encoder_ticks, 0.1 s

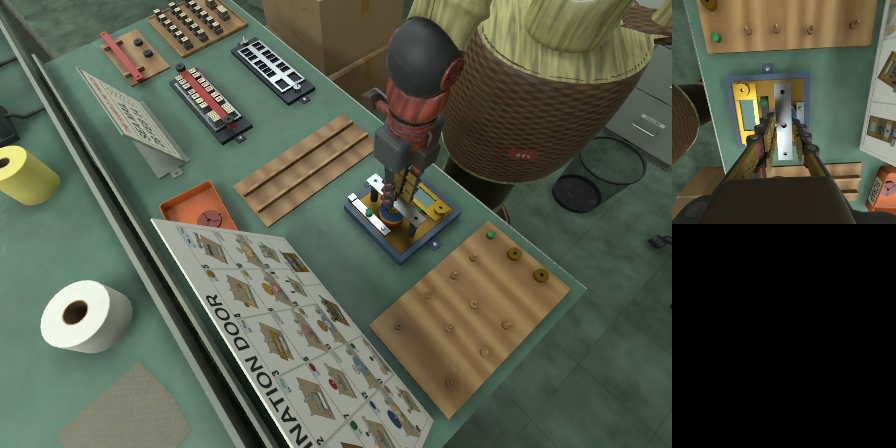R joints 33 10 38 101 0 31 -86, 436 -265 108, 0 0 -100, 80 -60 0, 25. Torso joints 310. Base. Camera 784 -268 635, -44 -15 -88, -24 97 -4
2426,2164,2475,3200,2048,2400,1067,25,310,0,0,2048

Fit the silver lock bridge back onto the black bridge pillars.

2427,2172,2479,3197,2048,2392,1065,0,310,0,0,2048
